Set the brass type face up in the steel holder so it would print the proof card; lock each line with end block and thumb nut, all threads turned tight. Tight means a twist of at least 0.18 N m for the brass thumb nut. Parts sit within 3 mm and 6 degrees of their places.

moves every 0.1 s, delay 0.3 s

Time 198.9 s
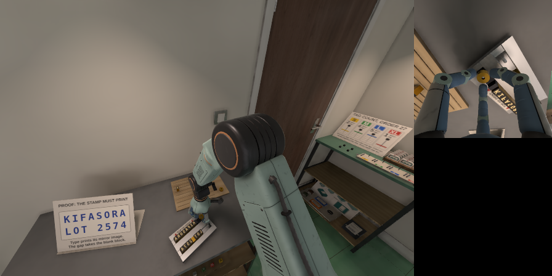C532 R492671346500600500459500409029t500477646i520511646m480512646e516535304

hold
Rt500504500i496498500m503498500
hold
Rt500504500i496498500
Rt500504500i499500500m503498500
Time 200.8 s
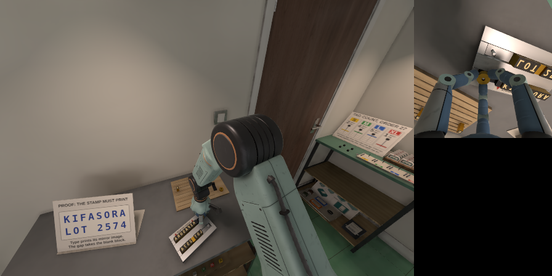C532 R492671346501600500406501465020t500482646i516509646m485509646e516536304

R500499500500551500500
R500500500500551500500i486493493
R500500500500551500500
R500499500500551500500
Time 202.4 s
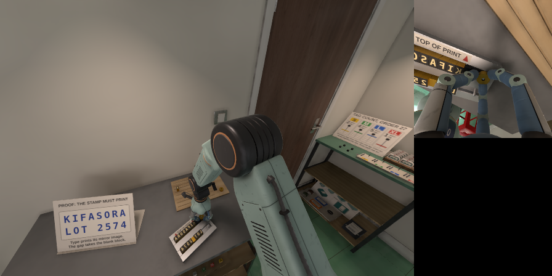C532 R492671346500600500591500541019t500482646i515509646m485508646e516536304

R500499500500551500500
R500499500500549500500
R500500500500539499500m512495494
R500499500500525499500
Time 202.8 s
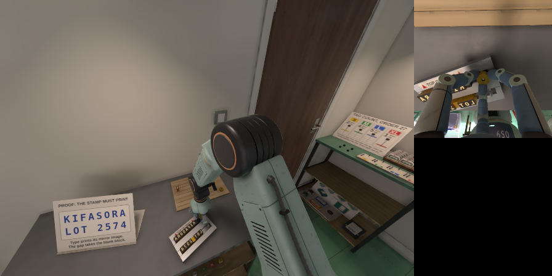C532 R492671346500600500594500465019t500482646i515509646m485508646e516536304

R500499500500513500500
hold
R500499499500501500500
hold
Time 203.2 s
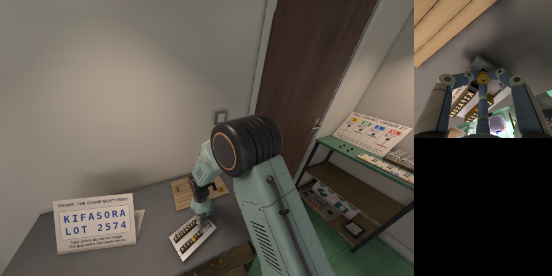C532 R492671346500600500572500431019t500483646i515509646m485509646e516536304

hold
R500498500t500505498i493496497m506497498
R500497500t500499500i499500500m501500500
R500496500t500498500i502501500m498501500
R500496500500499500500t500497499i502501499m498501499
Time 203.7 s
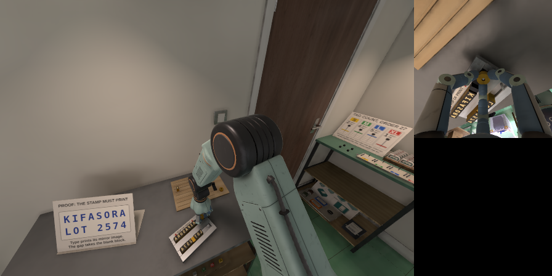C532 R492671346500600500571500430019t500482646i515509646m485509646e516536304

R500496500500495500500m498501499
R500497500500488500500t500499500i501501500
R500497500500472500500t500499501i502501501
R500497500500457500500t500499501m499501501
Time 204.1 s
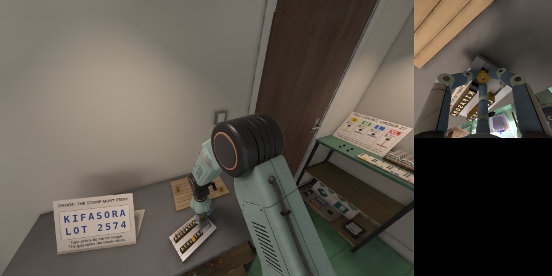C532 R492670346500600500572500431024t500480646i517511646m483510646e516535304

R500499500500449500500m499501501
R500500500500446501500t500499500i501500500
R500500500500445501500
R501500500500444500500
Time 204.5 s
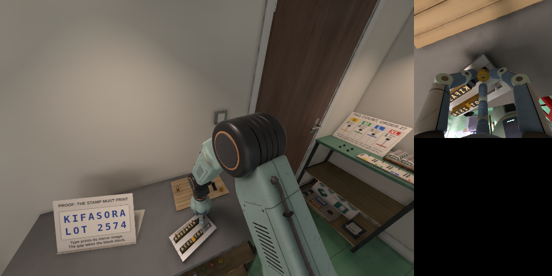C532 R492669346500600500596500472028t500478646i519512647m481511646e517534303

R500500500500443500500
R500500500500445500500
R500500500500445500500
R500500500500444500500
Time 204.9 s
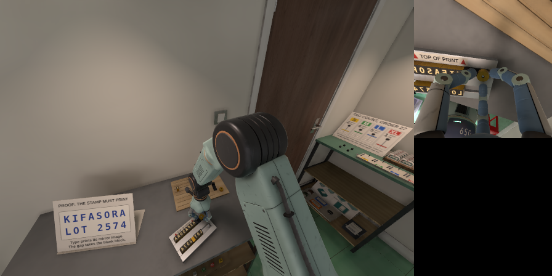C532 R492669346500600500585500552029t500477646i520511647m481511647e517534303

R500500500499444500500
R500500500499444500500
R500500500500444500500
R500500500500445501500
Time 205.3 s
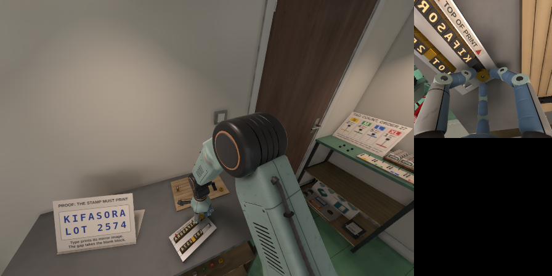C532 R492669346500600500519499598029t500477646i520511647m481511647e517534303

R500500500500444501500
R500500501500443500500
R500500500500443500500
R500500500500444500500
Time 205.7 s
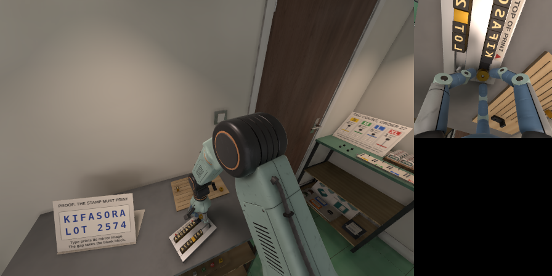C532 R492669346500600500432500574029t500477646i520511647m481511647e517534303

R500500500500444500500
R500500500500443500500
R500500500500444500500
R500501500500444500500
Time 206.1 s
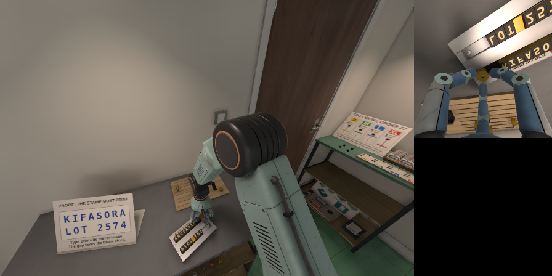C532 R492669346500600500400500499029t500477646i520511647m481511647e517534303

R500503500500446500500
R500505500500451501500
R500505500500465501500
R500505500500481500500
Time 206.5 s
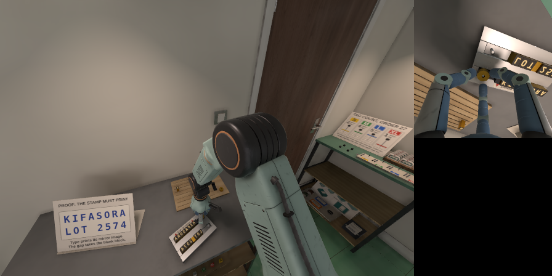C532 R492669346500600500426500433029t500477646i520511647m481511647e517535304

R500503500500491500500
hold
hold
Rt500504500i496497500m504497500
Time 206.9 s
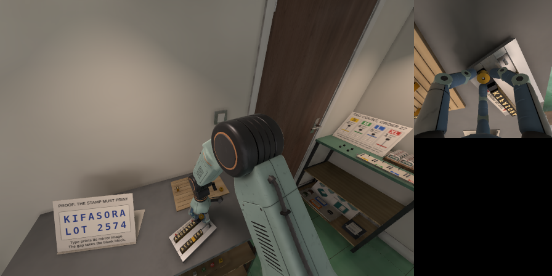C532 R492671346500600500463500407029t500477646i520511647m481511647e516536305

hold
Rt500505500i495497500m505497500
Rt500505500i500500499m502499500
Rt500501500i498499499m502499499
